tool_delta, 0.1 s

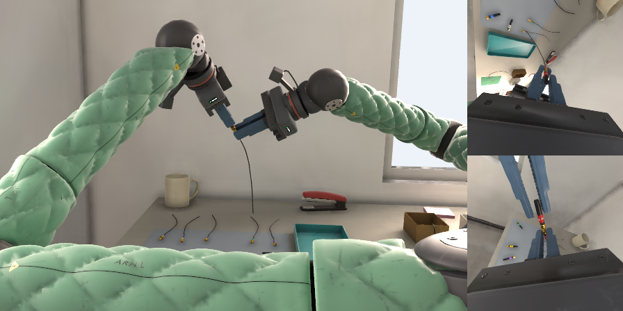R 15 127 1006, -86 46 22, -13 -62 78, 8. L -13 94 974, 40 68 61, -33 -52 79, 15. Camera 1202, 0 18 98, 100 -1 0

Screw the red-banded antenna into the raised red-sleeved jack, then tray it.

R500500500498500500492 L500500500501500496500
